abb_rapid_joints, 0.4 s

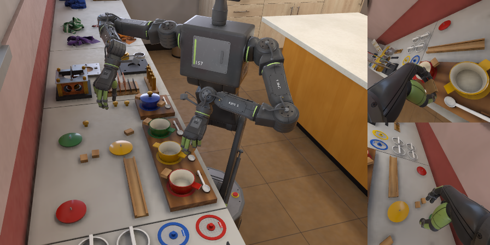R joints 66 91 -68 135 61 -63 51, 385 -332 229, -1 0 -100, 100 1 -1, 52, tips 15 13 124, 24 80 125, 7 80 125, -10 40 66, -22 39 59. L joints 63 30 -88 126 27 -92 86, 390 39 119, 0 0 -100, -99 12 0, 34, tips 15 -22 124, 24 -71 126, 6 -71 125, -10 -43 56, -22 -42 51. Torso joints 456. Base. Camera 1356 384 936, -77 -30 -56, -39 92 4
T_ROB_R: MoveAbsJ [66.2,90.7,-68.4,134.8,61.0,-62.9,50.7], vmax, fine, tool0;
T_ROB_R: g_MoveTo 52.0;
T_ROB_R: Set_thumb [15.1,13.3,124.3];
T_ROB_R: Set_index [23.8,80.2,125.5];
T_ROB_R: Set_middle [6.6,80.5,125.2];
T_ROB_R: Set_ring [-10.0,40.1,65.7];
T_ROB_R: Set_little [-21.7,39.5,59.2];
T_ROB_L: MoveAbsJ [62.7,30.1,-88.4,125.9,26.9,-91.7,85.8], vmax, fine, tool0;
T_ROB_L: g_MoveTo 34.1;
T_ROB_L: Set_thumb [14.9,-21.5,124.1];
T_ROB_L: Set_index [23.6,-70.6,125.7];
T_ROB_L: Set_middle [6.0,-70.7,125.0];
T_ROB_L: Set_ring [-10.4,-43.2,55.7];
T_ROB_L: Set_little [-22.0,-41.9,51.2];
Set_torso [456.2];
Set_base [0.0,0.0,0.0];

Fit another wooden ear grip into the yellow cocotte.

T_ROB_R: g_MoveTo 52.1;
T_ROB_R: Set_thumb [15.0,13.5,124.3];
T_ROB_R: Set_index [23.7,80.9,125.5];
T_ROB_R: Set_middle [6.7,81.1,125.1];
T_ROB_R: Set_ring [-10.0,40.2,65.9];
T_ROB_R: Set_little [-20.7,38.9,58.4];
T_ROB_L: MoveAbsJ [60.7,30.5,-89.8,124.9,24.2,-90.1,86.2], vmax, fine, tool0;
T_ROB_L: g_MoveTo 19.4;
T_ROB_L: Set_thumb [16.1,-36.4,121.0];
T_ROB_L: Set_index [22.7,-62.1,124.0];
T_ROB_L: Set_middle [6.4,-63.1,122.9];
T_ROB_L: Set_ring [-10.6,-43.5,55.4];
T_ROB_L: Set_little [-21.2,-41.0,52.0];
